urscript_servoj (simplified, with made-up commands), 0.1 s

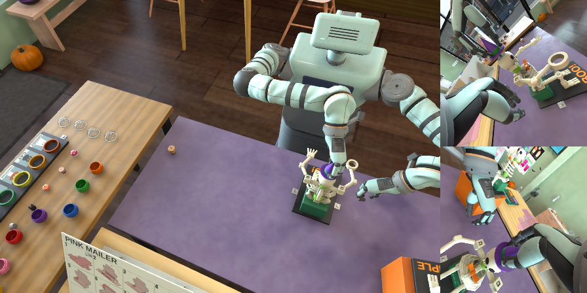R joints 127 33 -69 87 109 -100 92, 540 94 300, 3 -2 -100, 93 38 2, 23, tips 13 22 106, 19 57 107, 2 59 107. L joints 76 71 -28 98 136 -101 7, 546 218 222, 1 -1 -100, -34 94 -1, 12, tips 13 -27 104, 18 -51 105, 3 -52 106. Torso joints 128. Base. Camera 1066 21 1098, -49 -28 -82, -40 91 -7
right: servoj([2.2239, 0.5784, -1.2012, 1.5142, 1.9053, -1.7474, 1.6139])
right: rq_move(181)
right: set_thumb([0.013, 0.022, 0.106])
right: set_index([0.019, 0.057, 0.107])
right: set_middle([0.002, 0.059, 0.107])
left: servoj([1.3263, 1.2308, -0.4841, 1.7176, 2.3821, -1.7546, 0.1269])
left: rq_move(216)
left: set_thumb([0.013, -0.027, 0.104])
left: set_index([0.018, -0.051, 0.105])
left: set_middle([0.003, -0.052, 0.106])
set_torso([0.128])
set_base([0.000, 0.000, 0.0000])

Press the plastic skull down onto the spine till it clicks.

right: servoj([2.2222, 0.5739, -1.2074, 1.5136, 1.9036, -1.7500, 1.6138])
right: rq_move(228)
right: set_thumb([0.012, 0.035, 0.104])
right: set_index([0.018, 0.051, 0.105])
right: set_middle([0.003, 0.052, 0.105])
left: servoj([1.3267, 1.2301, -0.4846, 1.7168, 2.3816, -1.7547, 0.1267])
left: rq_move(215)
left: set_index([0.018, -0.051, 0.106])
left: set_middle([0.003, -0.052, 0.105])
set_base([0.000, 0.000, 0.0002])
